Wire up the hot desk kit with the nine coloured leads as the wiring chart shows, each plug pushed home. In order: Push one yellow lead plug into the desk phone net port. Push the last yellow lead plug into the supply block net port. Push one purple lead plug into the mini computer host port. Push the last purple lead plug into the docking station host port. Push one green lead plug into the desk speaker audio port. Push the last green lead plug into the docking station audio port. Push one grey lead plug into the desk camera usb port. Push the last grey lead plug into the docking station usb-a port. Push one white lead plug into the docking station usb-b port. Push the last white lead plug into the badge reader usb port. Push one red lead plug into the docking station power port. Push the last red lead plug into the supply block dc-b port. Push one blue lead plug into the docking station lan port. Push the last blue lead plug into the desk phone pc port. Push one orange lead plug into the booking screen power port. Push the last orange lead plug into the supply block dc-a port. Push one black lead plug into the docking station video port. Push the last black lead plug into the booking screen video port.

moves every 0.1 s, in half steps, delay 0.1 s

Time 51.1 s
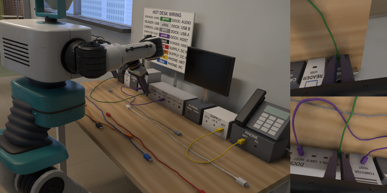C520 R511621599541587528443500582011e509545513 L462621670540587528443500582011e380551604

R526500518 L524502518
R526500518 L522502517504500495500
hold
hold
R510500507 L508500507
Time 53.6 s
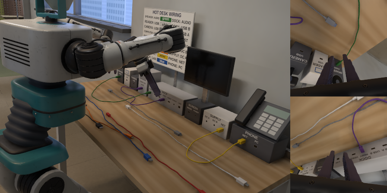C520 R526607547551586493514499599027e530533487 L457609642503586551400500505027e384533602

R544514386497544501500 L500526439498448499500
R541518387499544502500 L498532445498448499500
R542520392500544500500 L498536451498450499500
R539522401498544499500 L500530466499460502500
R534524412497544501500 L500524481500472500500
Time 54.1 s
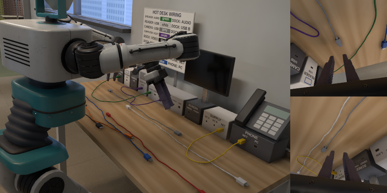C520 R537612517543586474553499585027e538537466 L457616627479586546409500458027e400538598

R526524429499544502500 L500514494498486499500
R522522444500542500500
R514520462498532499500 L500500500500500500500
R507516477498522499500
R504508489500510500500
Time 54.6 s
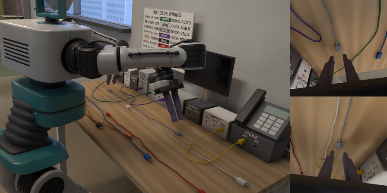C520 R543618501530587460580500560027e540541457 L457619625474586543414500449027e402539597

hold
R500500500500500500500
hold
R500504500 L500502500
R500518500500502500500 L499518497500492500500
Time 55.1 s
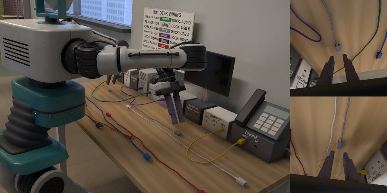C520 R543619500529587459581500558027e540541457 L457619625475586543414500449027e402539597

R499536502500506500500 L497536497500484500500
R499542502e498510512 L499542497500488500500e516520495
R500538500 L500538500e508514496
R500528500 L500526500
R500520500 L500520500
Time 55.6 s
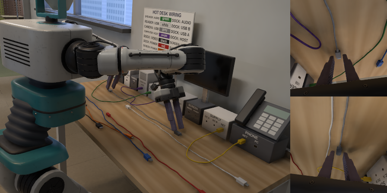C520 R543628500528586458583500556027e540544459 L456628625471586541418500443027e405544596

R500510500 L502512501
R500504500
R500502500 L500502500
R500502500500500500473 L500502500500500500473
L500500500
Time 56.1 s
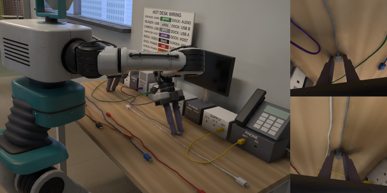C520 R543630500528587458583500556027e540545460 L456630625471586541418500443027e405545596

hold
hold
hold
hold
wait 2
R501480504500498500500 L504482499500502500500
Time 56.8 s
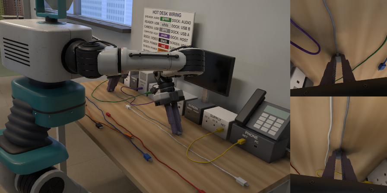C520 R543630500528587458583500556016e540545460 L456630625471586541418500443016e405545596

R500460513500492500500 L509462499500508500500
R496444526500480500500 L511452499500520500500
R489434543500468500500 L512454502500530500500
R480430565500462500500 L514454502500538500500e472460508
R470432583500458500500e483448555 L515454500500542500500
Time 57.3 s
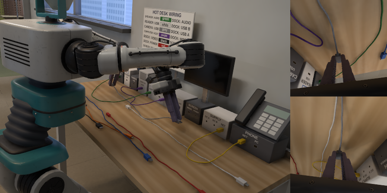C520 R540613512538587468565500576016e539538463 L460617625483586548406500467016e401537597

R463444591498456499500e474444570 L516456501498542499500
R458456596500456500500 L518456503498542499500
R454470601500458500500 L521458507500542500500
R453478605502458501500 L525460506500542500500
R453490605502456501500 L531468509500544500500
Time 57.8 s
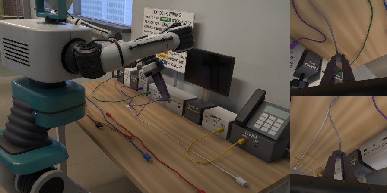C520 R529603537547587483533501594016e531529483 L465606626502587550400500503016e391530600

R455498605502456501500 L536478513500544500500
R454506607502456501500 L537500516500542500500e486502504
R456514608502456501500 L536518519500542500500e488508505
R461526605503456499500 L532530518500544500500
R466536603503456499500 L529536515501544498500
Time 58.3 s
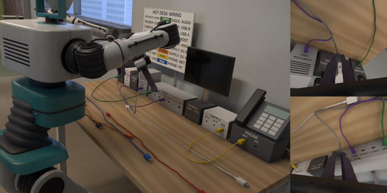C520 R517606566550587503492501600016e520531500 L475607630521587545410500543016e387532601

R475544593502456501500 L525538514501542498500
R483548581502456501500 L523540513500542500500
R495548563502456501500 L521540513500544500500
R503544545502458501500 L521538513501542498500
R506536527502466501500 L515532511501534498500
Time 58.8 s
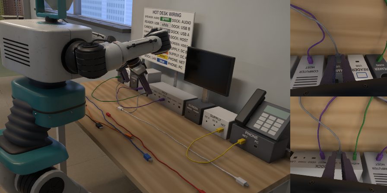C520 R514618586544587523453500588016e516539506 L481618634538587532434500575016e384541603

R505526516502476501500 L510524507502522501500e500510500
R504512508500488500500 L505512504502512501500
L502502501500504500500
hold
hold
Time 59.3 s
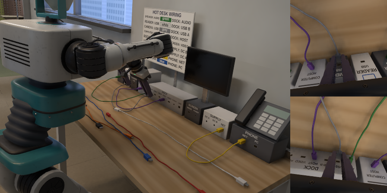C520 R514621589541587528443500582016e518541505 L483621635541587529443500582016e384542603

R506500506 L508500502
R511500512 L515500505
R509500511 L515502505
R508500507 L511500505
R509500505 L509500505
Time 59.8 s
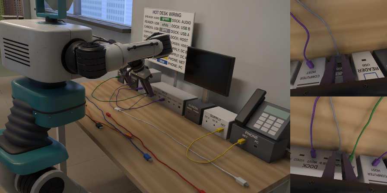C520 R517621591541587528443500582016e517541506 L486621636541587528443500582016e387543603

R509500505 L508500507
R510500507 L510500507
R515500511503500499500 L515500511501500498500
R521500515503500497500 L521500515503500497500
R526500517504500495500 L524500518504500495500
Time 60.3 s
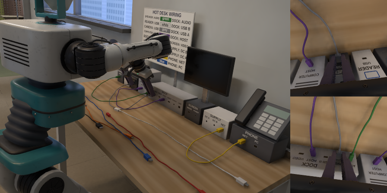C520 R518621592541587528443500582016e517542506 L487621637541587528443500582016e389544602

R524500516
L515500513
hold
hold
R510500507 L508500507
R503500503503500497510 L503500503504500495510
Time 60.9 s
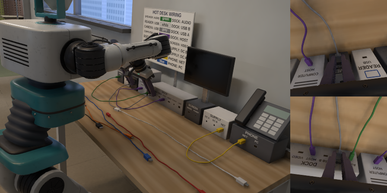C520 R519621592542586529443500582016e517542506 L488622638541587528443500582016e390545602

R504500501 L502498501
hold
hold
hold
hold
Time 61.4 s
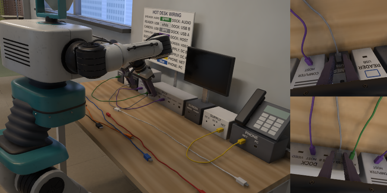C520 R519621593542586530443500582026e517542506 L489621638543586529443500582026e389544602

R498496499 L498498499
R494482494500502500500 L493484496500496500500
R490464486500504500500 L488464490500490500500
R495452467500510500500 L480448475500476500500e490456499
R506448445500518500500 L478442457500462500500
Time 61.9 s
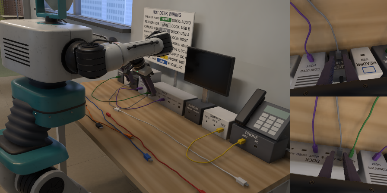C520 R518613587544585527448500585026e518537504 L485613634539585535433500574026e386539602

R524458424500522500500 L479456439499452502500
R535472413500522500500 L484480424499448502500
R545488409499524502500 L488502417499448502500
R551496409497524501500 L492514418499446502500e571490474
R554504408498524499500 L494516425497446501500e575492469
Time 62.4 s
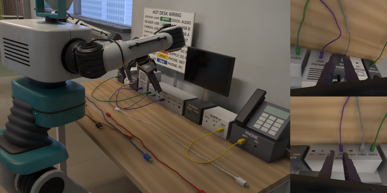C520 R527608566548586519465499594026e529531489 L481610615520586548407500538026e397532598

R554506408498524499500 L494508437498448499500e568500469
R555508410497524501500 L493502454500460500500
R554510412497524501500 L495500469499472502500
R552510412498524499500 L498498487
R552508412500522500500 L499500496498496499500
